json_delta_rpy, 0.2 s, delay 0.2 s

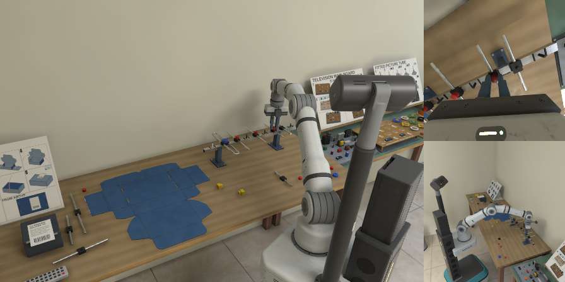R 571 -471 127, 0 0 -100, -64 -77 0, 15. Base. Camera -329 1009 1003, 58 -65 -49, -74 -68 2

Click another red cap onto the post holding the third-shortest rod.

{"arm": {"position": {"x": 0.0, "y": 0.0, "z": 3.0}, "grip": 0.06}}
